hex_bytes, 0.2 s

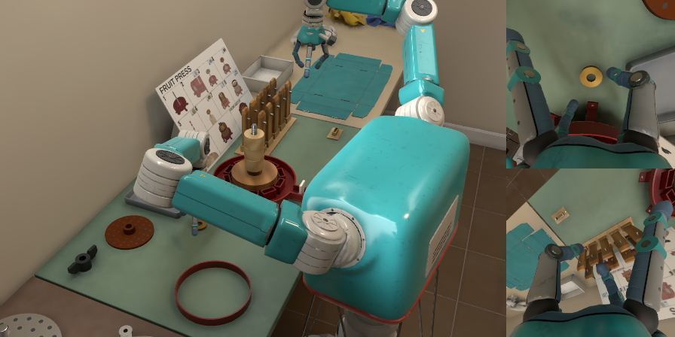R 173 691 1494, 0 100 0, -98 0 19, 32, tips 0 -23 123, 92 0 112, 0 23 123, -96 0 108. L -144 929 1087, 0 100 -1, -100 0 1, 63, tips 0 38 124, 96 0 109, 0 -38 123, -94 0 110. Base. Camera 1760, 0 59 81, 100 0 0

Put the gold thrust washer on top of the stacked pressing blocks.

800800800800800800BF280080080080080080080080080080080080080580485380080080094C8007B47FF80080080080083E800800800800800800800
